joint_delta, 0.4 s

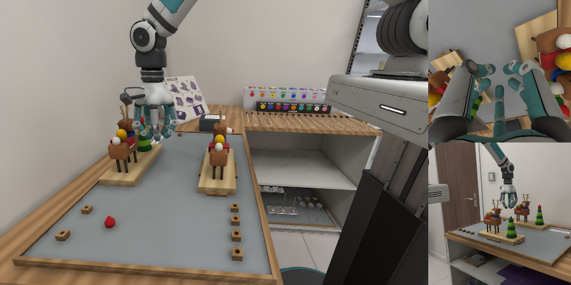R joints 8 43 93 0 44 68, 635 -77 1041, 0 0 -100, 24 -97 0, 33, tips 0 -25 147, 23 -8 146, 15 20 147, -14 20 146, -24 -8 146. Torso joints 860. Base. Camera 441 468 1249, 4 -92 -39, -100 -6 3

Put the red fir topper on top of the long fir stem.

R413573398501525587501t500500500i500500500m500500500r500501500l500500500 B500500500
